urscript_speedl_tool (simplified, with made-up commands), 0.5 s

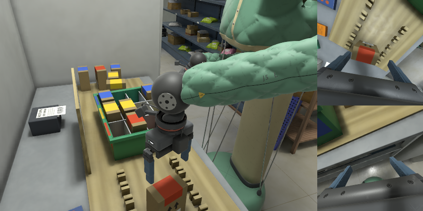R 101 560 1144, -56 82 -10, -17 0 98, 110. L 32 418 418, 0 100 0, 76 0 65, 109. Base. Camera 597, 1 50 87, 100 -2 0

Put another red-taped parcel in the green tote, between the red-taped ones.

right: speedl(in_tool([0.000, 0.000, 0.001, 0.00, 0.00, 0.00]), a=5)
right: rq_move(0)
left: speedl(in_tool([-0.024, -0.020, 0.027, 0.00, 0.00, 0.09]), a=5)
left: rq_move(3)
set_base([0.000, 0.000, 0.000])
